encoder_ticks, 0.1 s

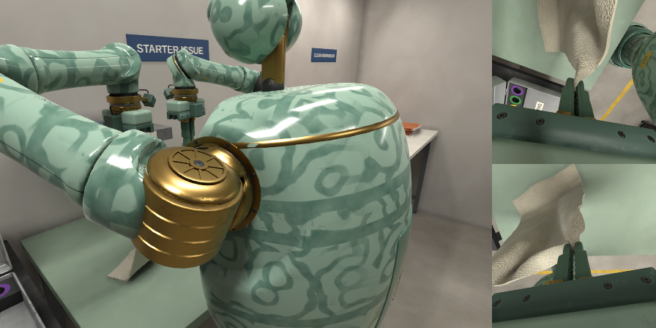R joints 115 46 -85 115 153 -125 117, 407 -189 343, 1 1 -100, -4 -100 -1, 5. L joints 120 17 -90 101 150 -113 28, 400 22 344, 0 1 -100, -100 7 0, 3. Torso joints 334. Base. Camera -122 458 554, 44 -84 -32, -89 -46 -1
3356,2575,1081,3360,3783,628,3381,5,3411,2240,1020,3202,3751,766,2365,3,334,0,0,2048

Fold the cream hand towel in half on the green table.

3367,2577,1062,3361,3776,647,3365,7,3413,2240,1013,3202,3750,774,2360,1,341,0,0,2048
